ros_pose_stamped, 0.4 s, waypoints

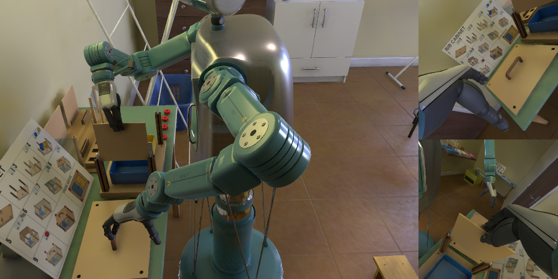R 366 62 1020, -17 5 -98, -3 100 5, 0, tips 14 40 125, 23 53 125, 7 53 125. L 293 379 894, 0 1 -100, -97 26 0, 96, tips 15 12 123, 21 -106 124, 4 -106 125. Base. Camera 126 975 1597, -3 -82 -57, -100 4 -1
right_pose: {position: {x: 0.3655, y: 0.0623, z: 1.0200}, orientation: {x: 0.019, y: -0.996, z: -0.025, w: 0.087}}
right_gripper: {position: 0.0000}
right_thumb: {thumb_x: 0.0143, thumb_y: 0.0397, thumb_z: 0.1249}
right_index: {index_x: 0.0232, index_y: 0.0534, index_z: 0.1245}
right_middle: {middle_x: 0.0073, middle_y: 0.0529, middle_z: 0.1249}
left_pose: {position: {x: 0.2934, y: 0.3793, z: 0.8937}, orientation: {x: -0.608, y: 0.794, z: 0.003, w: 0.001}}
left_gripper: {position: 0.0960}
left_thumb: {thumb_x: 0.0151, thumb_y: 0.0120, thumb_z: 0.1231}
left_index: {index_x: 0.0212, index_y: -0.1057, index_z: 0.1242}
left_middle: {middle_x: 0.0041, middle_y: -0.1062, middle_z: 0.1253}
base: {forward: 0.0000, left: 0.0000, turn_left: 0.000}

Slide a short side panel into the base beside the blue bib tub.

right_pose: {position: {x: 0.3658, y: 0.0594, z: 1.0180}, orientation: {x: 0.019, y: -0.996, z: -0.025, w: 0.086}}
right_gripper: {position: 0.0004}
right_thumb: {thumb_x: 0.0151, thumb_y: 0.0611, thumb_z: 0.1160}
right_index: {index_x: 0.0212, index_y: 0.0438, index_z: 0.1204}
right_middle: {middle_x: 0.0057, middle_y: 0.0432, middle_z: 0.1197}
left_pose: {position: {x: 0.2933, y: 0.3792, z: 0.8937}, orientation: {x: -0.608, y: 0.794, z: 0.003, w: 0.001}}
base: {forward: -0.0002, left: 0.0000, turn_left: 0.000}
